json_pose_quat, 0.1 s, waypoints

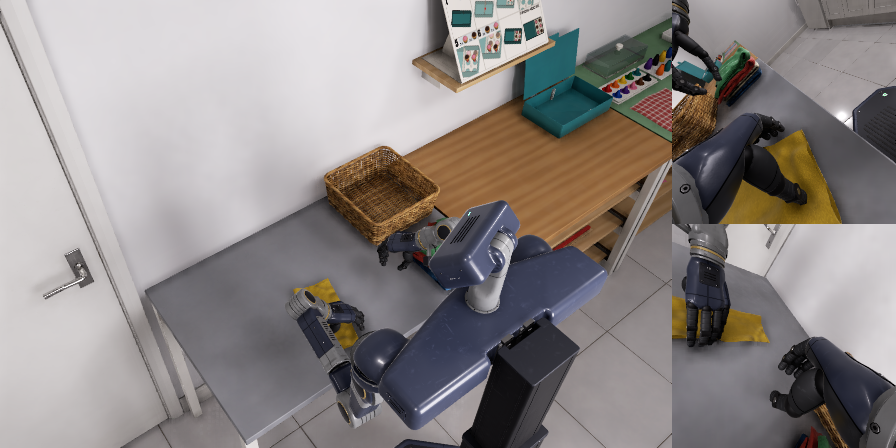R 475 -176 932, 14 10 -98, 81 57 17, 34, tips 15 22 124, 21 71 125, 4 71 125, -12 72 122, -28 74 109. L 425 41 817, -2 -4 -100, 16 99 -5, 96, tips 15 8 124, 21 -103 125, 4 -103 126, -12 -104 122, -27 -99 105. Base. Camera -398 676 2389, 55 -41 -73, -60 -80 0
{"right": {"position": [0.475, -0.176, 0.932], "rotation": [0.039, 0.459, 0.884, 0.078], "gripper": 0.034, "thumb": [0.015, 0.022, 0.124], "index": [0.021, 0.071, 0.125], "middle": [0.004, 0.071, 0.125], "ring": [-0.012, 0.072, 0.122], "little": [-0.028, 0.074, 0.109]}, "left": {"position": [0.425, 0.041, 0.817], "rotation": [0.006, -0.079, -0.997, 0.023], "gripper": 0.096, "thumb": [0.015, 0.008, 0.124], "index": [0.021, -0.103, 0.125], "middle": [0.004, -0.103, 0.126], "ring": [-0.012, -0.104, 0.122], "little": [-0.027, -0.099, 0.105]}, "base": [0.000, 0.000, 0.000]}

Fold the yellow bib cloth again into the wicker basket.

{"right": {"position": [0.474, -0.176, 0.933], "rotation": [0.041, 0.457, 0.885, 0.079], "index": [0.021, 0.070, 0.125], "middle": [0.004, 0.070, 0.125], "ring": [-0.012, 0.071, 0.122]}, "left": {"position": [0.425, 0.038, 0.816], "rotation": [0.006, -0.079, -0.997, 0.025], "gripper": 0.094, "thumb": [0.015, 0.006, 0.124], "ring": [-0.012, -0.103, 0.122], "little": [-0.028, -0.102, 0.104]}, "base": [0.000, 0.001, 0.000]}
